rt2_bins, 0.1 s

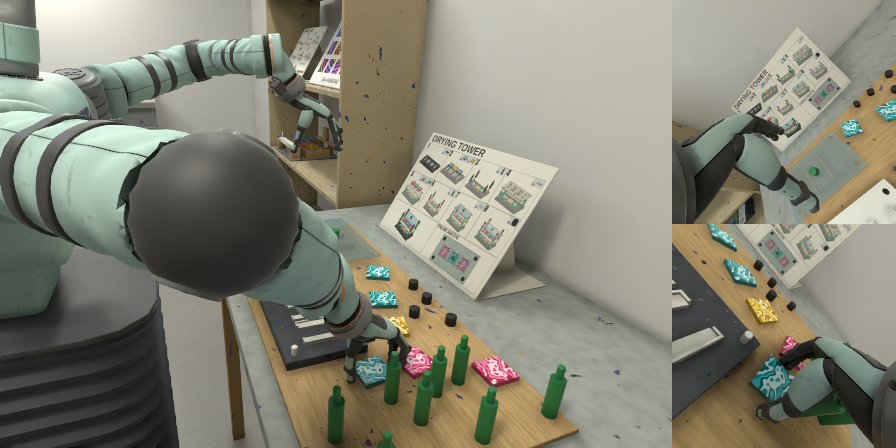R 477 -272 20, 0 0 -100, 100 6 0, 59, tips 13 3 105, 20 75 106, 5 75 105. L 523 121 272, 0 0 -100, -100 0 0, 81, tips 13 10 103, 18 -89 104, 3 -90 105. Base. Camera 228 -714 450, 35 86 -37, 93 -37 3

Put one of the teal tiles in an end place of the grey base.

0 128 128 128 127 128 128 89 128 130 128 128 126 128 128 126 128 128 128 128 128 128 128 0 128 128 128 128 128 128 128 128 128 128 128 128
